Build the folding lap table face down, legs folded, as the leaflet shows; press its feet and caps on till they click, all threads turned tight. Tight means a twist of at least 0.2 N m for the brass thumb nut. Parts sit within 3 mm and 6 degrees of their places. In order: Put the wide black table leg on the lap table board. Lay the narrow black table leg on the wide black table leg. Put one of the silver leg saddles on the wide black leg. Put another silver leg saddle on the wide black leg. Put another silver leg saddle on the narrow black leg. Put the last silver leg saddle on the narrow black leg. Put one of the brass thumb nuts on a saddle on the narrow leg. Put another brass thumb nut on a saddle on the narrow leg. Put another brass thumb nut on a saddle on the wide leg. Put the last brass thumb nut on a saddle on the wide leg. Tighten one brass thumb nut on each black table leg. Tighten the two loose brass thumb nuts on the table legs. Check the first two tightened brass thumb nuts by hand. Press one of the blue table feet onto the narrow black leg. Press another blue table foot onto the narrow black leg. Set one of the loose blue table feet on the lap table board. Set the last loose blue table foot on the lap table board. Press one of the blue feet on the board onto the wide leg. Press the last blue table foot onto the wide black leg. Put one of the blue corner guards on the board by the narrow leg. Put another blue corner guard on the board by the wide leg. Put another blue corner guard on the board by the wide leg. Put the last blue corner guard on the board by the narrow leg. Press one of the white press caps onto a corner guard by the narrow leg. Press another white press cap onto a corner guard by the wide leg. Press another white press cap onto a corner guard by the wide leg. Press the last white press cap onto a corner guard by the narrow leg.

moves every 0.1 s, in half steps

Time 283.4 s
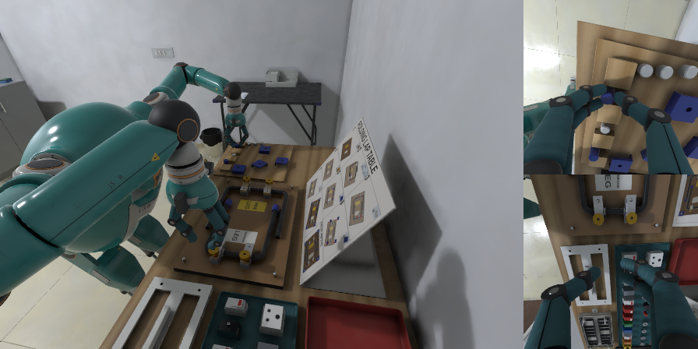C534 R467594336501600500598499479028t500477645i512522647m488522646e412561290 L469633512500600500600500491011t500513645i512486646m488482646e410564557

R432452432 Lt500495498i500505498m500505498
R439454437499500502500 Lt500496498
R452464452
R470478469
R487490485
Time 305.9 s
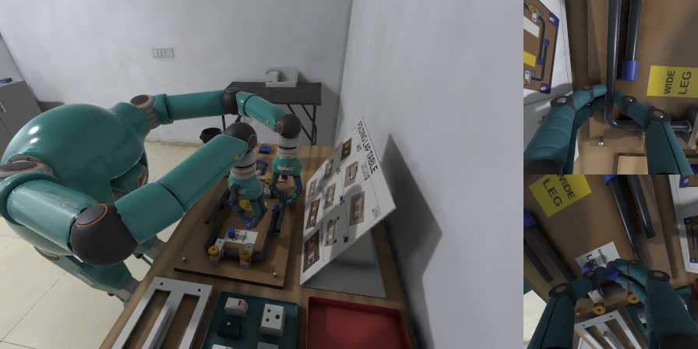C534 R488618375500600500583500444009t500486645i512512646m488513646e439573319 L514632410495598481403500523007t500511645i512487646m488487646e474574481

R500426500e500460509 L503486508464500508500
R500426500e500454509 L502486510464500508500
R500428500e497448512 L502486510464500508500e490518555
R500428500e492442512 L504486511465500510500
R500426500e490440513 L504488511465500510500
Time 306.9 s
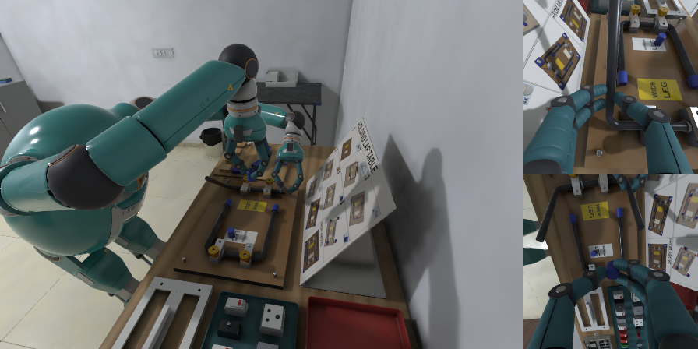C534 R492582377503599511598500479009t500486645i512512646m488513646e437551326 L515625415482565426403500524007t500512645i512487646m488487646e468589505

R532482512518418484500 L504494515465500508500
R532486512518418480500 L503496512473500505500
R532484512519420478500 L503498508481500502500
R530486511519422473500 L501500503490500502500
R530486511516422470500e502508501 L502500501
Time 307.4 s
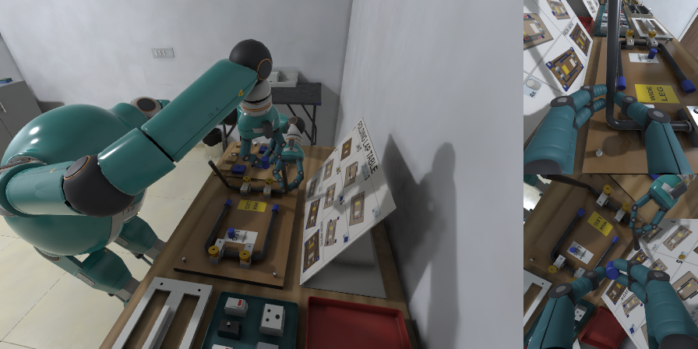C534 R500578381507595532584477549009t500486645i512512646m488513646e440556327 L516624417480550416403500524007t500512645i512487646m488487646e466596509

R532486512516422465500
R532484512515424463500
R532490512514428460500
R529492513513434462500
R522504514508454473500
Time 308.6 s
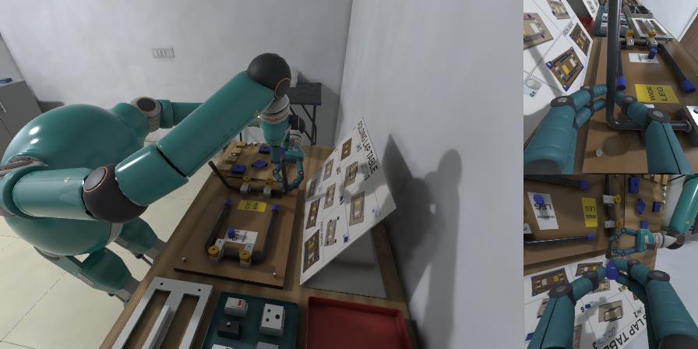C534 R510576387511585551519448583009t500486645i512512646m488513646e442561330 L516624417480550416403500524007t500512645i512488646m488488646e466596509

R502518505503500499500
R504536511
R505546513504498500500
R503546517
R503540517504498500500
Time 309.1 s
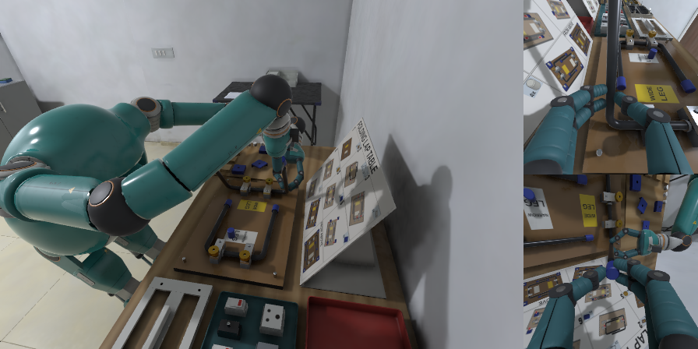C534 R510585389511584553518445582009t500486645i512512646m488513646e443568328 L516624417480550416403500524007t500512645i512488646m488488646e466596509

R504530515e503512499
R503520512
R501512507
R501506503
hold
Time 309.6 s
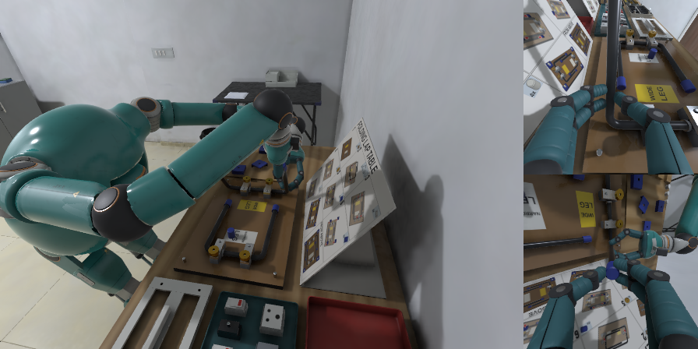C534 R511590392511583555518444581009t500486645i512512646m488513646e443570328 L516624417480550416403500524007t500512645i512488646m488488646e466596509

hold
hold
R502508505
R502514510
R501516512
R502514510
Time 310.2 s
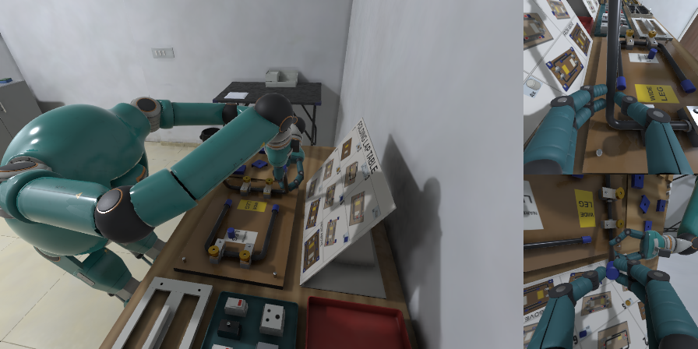C534 R511592394511583555518444581009t500486645i512512646m488513646e444571329 L516624417479550416403500524007t500512645i512488646m488488646e466596509

R502514510 L500500500
R502514510
R499516511
R499518511
R499518511
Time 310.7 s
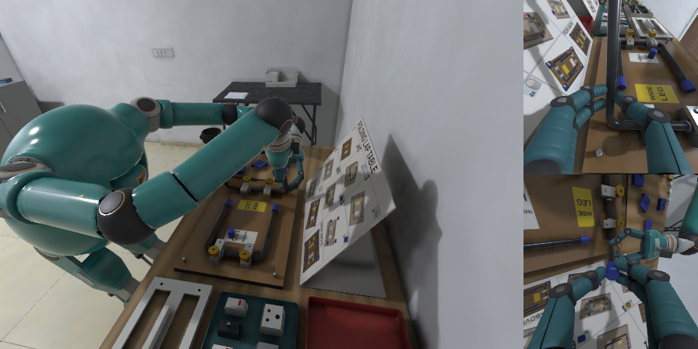C534 R512594395512583555518444581009t500487645i512511646m488513646e444572329 L516624417480550416403500524007t500512645i512488646m488488646e466596509

hold
R499516511
hold
R499514511
R498508505
R496500500
R497494497
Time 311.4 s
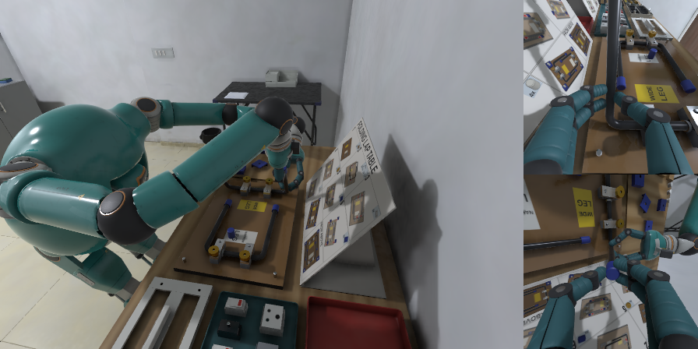C534 R512594395511583555518444581009t500487645i512512646m488513646e444572329 L516624417479550416403500524007t500512645i512488646m488488646e466596509

R497488492
hold
R500492496
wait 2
R501496498t500511496i500491497m500491497
R500498500t500499500i500499500m500499500
Rt500499500i500501500m500501500
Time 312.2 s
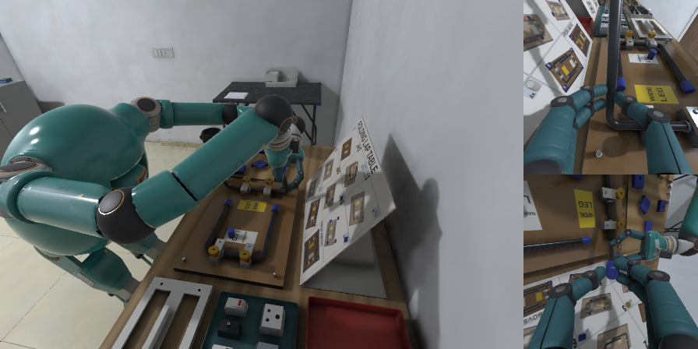C534 R511593394511583554518444581012t500485645i512513647m488514647e444572329 L516623417479550416403500524007t500512645i512488646m488488646e466596509

Rt500498500i500503500m500503500
R500500500t500497499i500504499m500504499
Rt500493499i500509499m500507499
Rt500493500i500507500m500507500
Rt500496500m500504500
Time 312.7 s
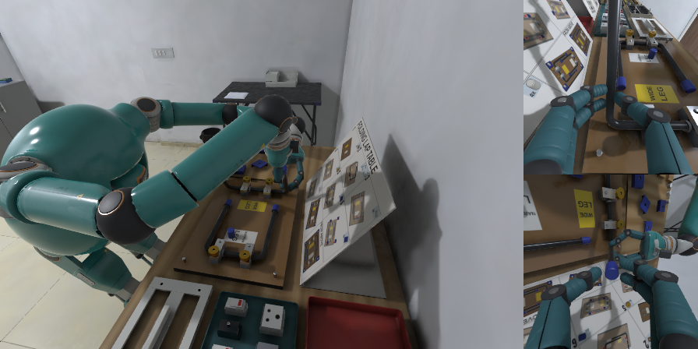C534 R511593394511583555518444581027t500478645i512521646m488522646e444572329 L516624417480550416403500524007t500512645i512488646m488488646e466596509

R499496497t500498501
R496480489498498499500
R487462481494496499500
R464458473484488497500
R442464467474480495500
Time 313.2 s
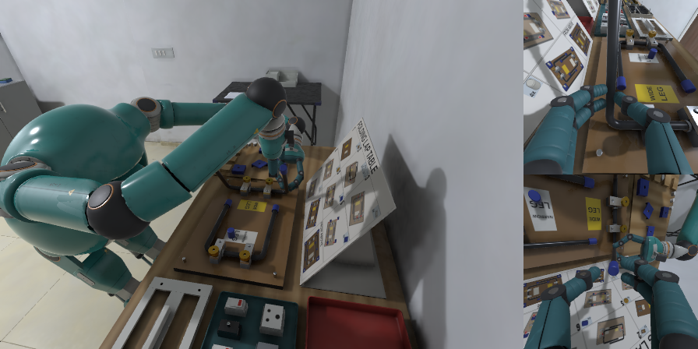C534 R506586389510587548511451586028t500477645i512522647m488522646e443568327 L516624417480550416403500524007t500512645i512488646m488488646e466596509

R428478469466474493500e480462476
R423494471463472494500
R421500475461470498500
R421502475461470500500e481464485
R421504475462468502500e474450484
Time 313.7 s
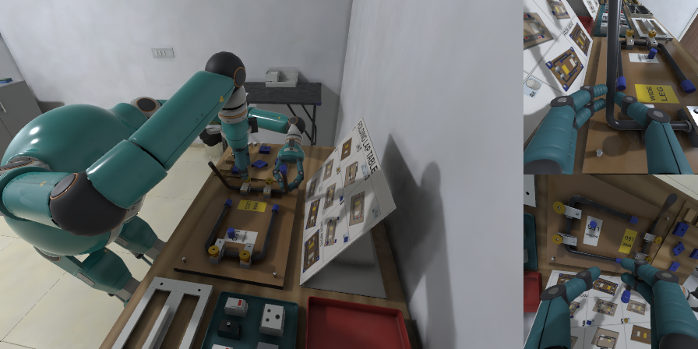C534 R485584381505598517485483597028t500477645i512522647m488522646e437559321 L516624417479550416403500524007t500512645i512488646m488488646e466596509

R425512477465468504500e474450486
R442536482473476505500e478468486
R464556488483486503500e488490488
R483564494492492503500e497514488
R495562498e504526491
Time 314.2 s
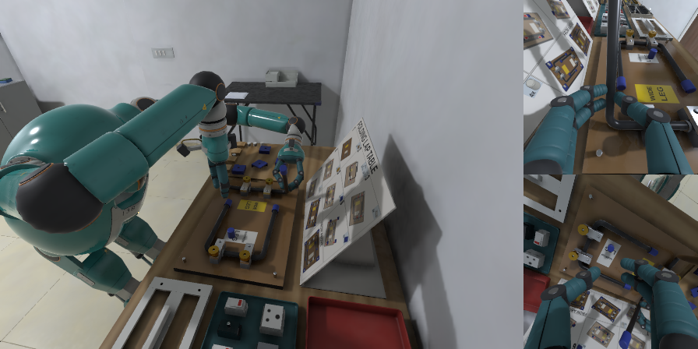C534 R474596378500600500469500595028t500477645i512522647m488522646e433553317 L516624417480550416403500524007t500512645i512488646m488488646e466596509

R499560502e502524490
R500560500e502526490
R500560500e502528490
R500560500
R499560502
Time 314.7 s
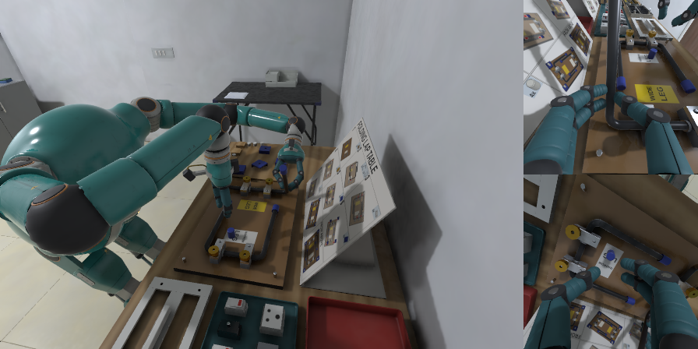C534 R473612378500600500469500595028t500477645i512522647m488522646e433560315 L516624417480550416403500524007t500512645i512488646m488488646e466596509

R500558500
R500548500
R500536500
R500520500
hold
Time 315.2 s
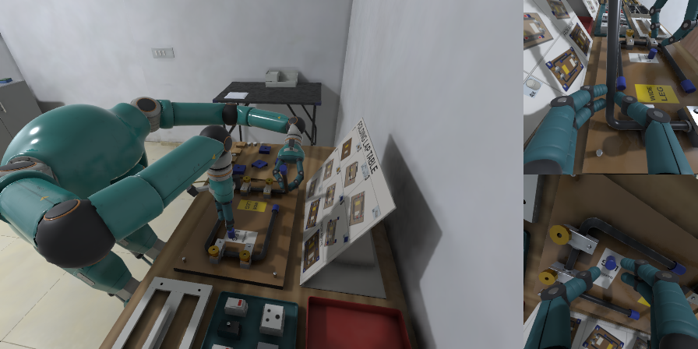C534 R473622378500600500469500595028t500477645i512522647m488522646e434566314 L516624417480550416403500524007t500512645i512488646m488488646e466596509

hold
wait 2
R504512500
R506524501
R506532501
R504532500
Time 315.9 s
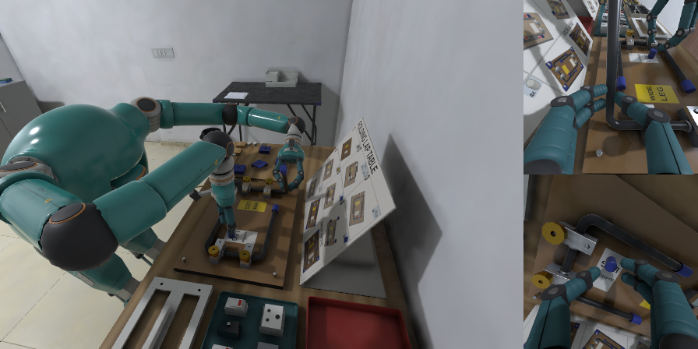C534 R474626378500600500469500595028t500477645i512522647m488522646e435568314 L516624417480550416403500524007t500512645i512488646m488488646e466596509

R503530499
R500524500
R500514500
hold
hold
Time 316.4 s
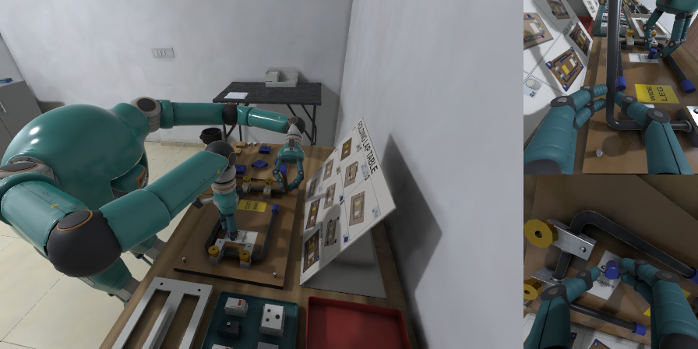C534 R475632378500600500469500595028t500477645i512522647m488522646e435571314 L516624417480550416403500524007t500512645i512488646m488488646e466596509

hold
Rt500505500i500495500m500496500
hold
Rt500505500i500495500m500496500
Rt500505500i500495500m500496500
Rt500505500i500495500m500496500
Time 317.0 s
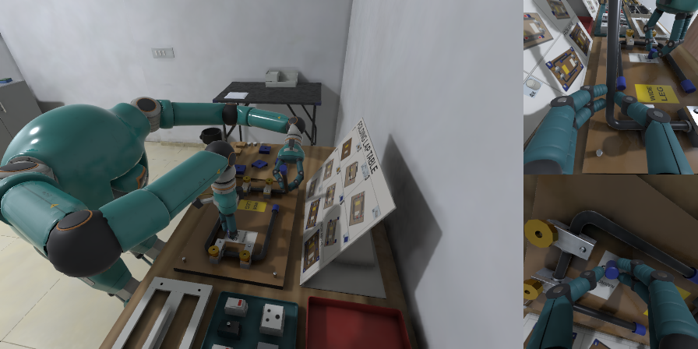C534 R475632378500600500469500595016t500483645i512516647m488517646e435571314 L516624417480550416403500524007t500512645i512488646m488488646e466596509

Rt500505500i500495500m500496500
Rt500501500i500494500m500496500
Rt500504498i500496498m500497499
Rt500513494i500490495m500491496
R500500500t500522489i500485493m500486494
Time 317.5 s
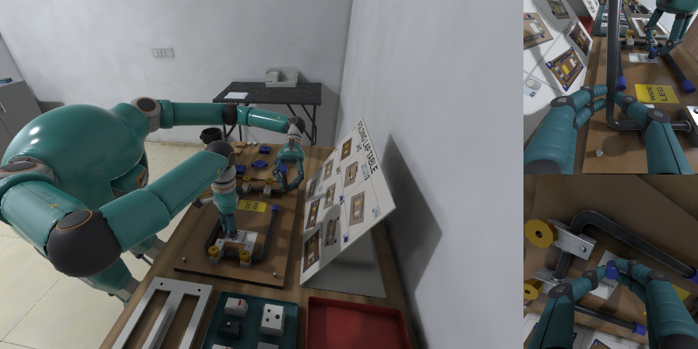C534 R475631377500600500469500595011t500486645i512512646m488514646e435571314 L516624417480550416403500524007t500512645i512488646m488488646e466596509

Rt500523488i500484492m500484493
Rt500522489i500484493
hold
Rm500484493
hold
R500488500
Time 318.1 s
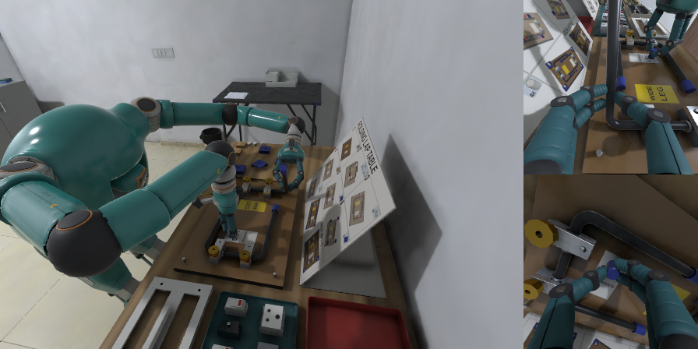C534 R475631378500600500469500595009t500487644i512512646m488514646e435571314 L516624417480550416403500524007t500512645i512488646m488488646e466596509

R500470500e497478501
R500450500
R500436500
R500430500
R500426500
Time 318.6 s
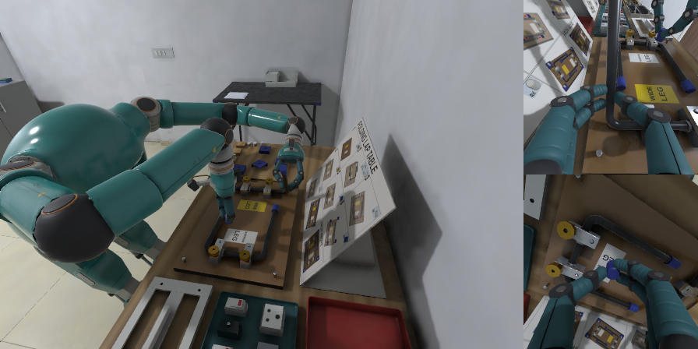C534 R475616378500600500469500595009t500487644i512512646m488514646e434564314 L516624417480550416403500524007t500512645i512488646m488488646e466596509

R500428500
R500428500e497462512
R500428500e496458514
R500426500
R499426502500502500500
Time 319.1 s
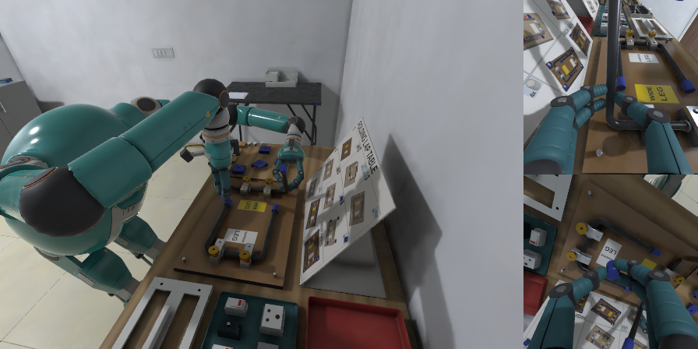C534 R475596378500600501469499595009t500487644i512512646m488514646e433554317 L516624417480550416403500524007t500512645i512488646m488488646e466596509

R495426506504504500500
R487430514512512497500
R476442520524522496500
R466458526532530497500
R464470530536532499500
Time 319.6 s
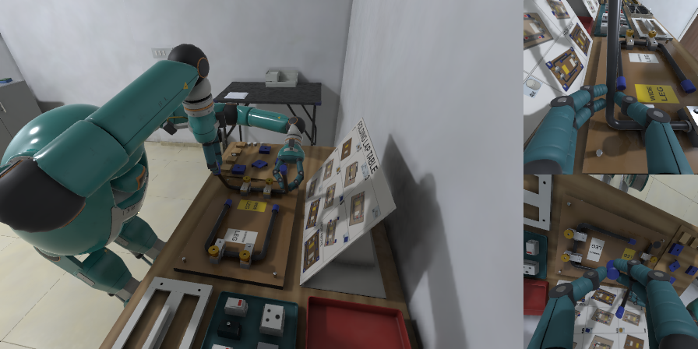C534 R469580383505598519487482597009t500487644i512512646m488514646e429549314 L516624417480550416403500524007t500512645i512488646m488488646e466596509

R464480532537532501500e465502460
R464482532538532504500
R463482534540530505500
R465484534539528507500
R471496529530524507500
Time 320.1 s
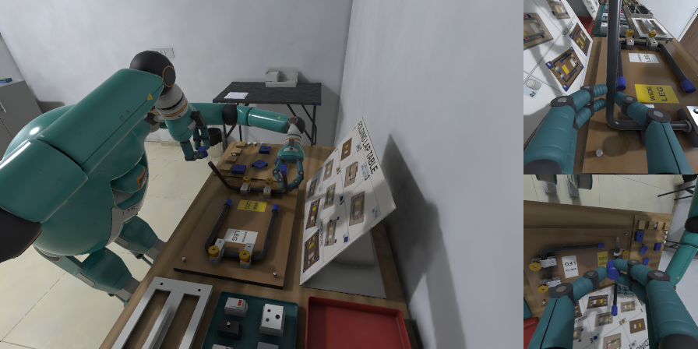C534 R460576393512586549514450585009t500487644i512512646m488514646e420551304 L516624417480550416403500524007t500512645i512488646m488488646e466596509

R485508524520514505500
R494512517510506502500
hold
R501502503
Rt500520490m500483492
hold
